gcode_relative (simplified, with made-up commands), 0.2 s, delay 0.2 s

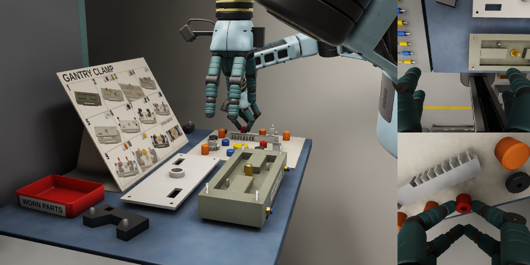R 487 -458 39, -15 -37 -91, 92 -39 0, 16, tips 18 -16 130, 19 16 130, -19 6 127, -19 -6 127. L 370 179 238, 0 0 -100, 0 -100 0, 112, tips 19 66 131, 19 -66 131, -19 -66 131, -19 66 131. Base. Camera 200 834 370, 32 -91 -26, -94 -33 0

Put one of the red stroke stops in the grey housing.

T1 G91 G1 X-17.9 Y45.5 Z6.1 A0.4 B0.1 C-7.6 S1.3
